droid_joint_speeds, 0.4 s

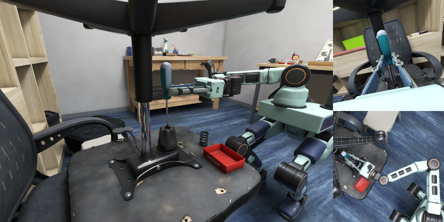R joints 67 97 90 125 -5 -57 85, 698 -35 783, 100 1 2, 1 -100 1, 21. Torso joints 25. Base. Camera 942 390 886, -45 -83 -33, -88 47 0

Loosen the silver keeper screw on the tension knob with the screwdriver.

[-0.91, 0.01, 0.10, -0.36, -0.11, -1.64, -0.05, 1.00, 0.000, 0.000, 0.000, 0.000]
